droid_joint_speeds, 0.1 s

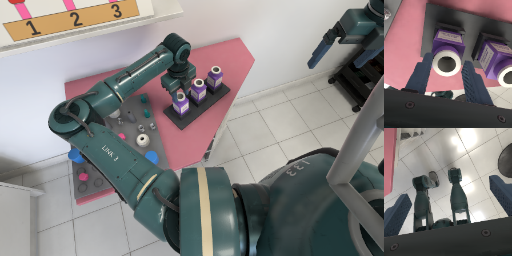R joints 129 38 -100 104 -57 97 -115, 392 -140 357, 0 0 -100, 0 -100 0, 110. L joints 84 54 -85 101 87 -90 88, 466 256 134, 0 -1 -100, 65 -76 1, 41. Torso joints 366. Base. Camera 54 235 705, 44 -2 -90, -4 -100 1

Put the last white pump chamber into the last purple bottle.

[0.00, 0.00, 0.00, 0.00, 0.00, 0.00, 0.00, 0.00, 0.00, 0.00, 0.00, 0.00, 0.00, 0.00, 0.00, 0.56, 0.000, 0.000, 0.000, 0.00]
